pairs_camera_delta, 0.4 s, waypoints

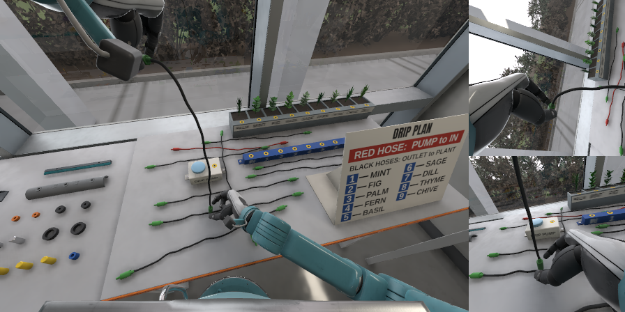R -66 168 537, -76 41 50, 10 -69 71, 19, tips 15 23 124, 16 70 125, 6 44 75. L -142 -155 262, -36 21 91, -40 85 -35, 2, tips 15 -35 124, 16 -59 126, 7 -45 62. Base. Head 0 50. Camera 556, 0 -64 -77

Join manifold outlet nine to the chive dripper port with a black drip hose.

R: position x=-6 y=-1 z=+0 rotation rx=+0.2 ry=+0.0 rz=+0.0 grip=-1 thumb thumb_x=+0 thumb_y=+0 thumb_z=+0 index index_x=+0 index_y=+0 index_z=+0 middle middle_x=+0 middle_y=+0 middle_z=+0 | L: position x=+0 y=+0 z=+0 grip=-2 thumb thumb_x=+1 thumb_y=-8 thumb_z=-2 index index_x=+1 index_y=+8 index_z=-2 middle middle_x=+0 middle_y=+0 middle_z=+0 | base forward=+0 left=+0 turn_left=+0.0
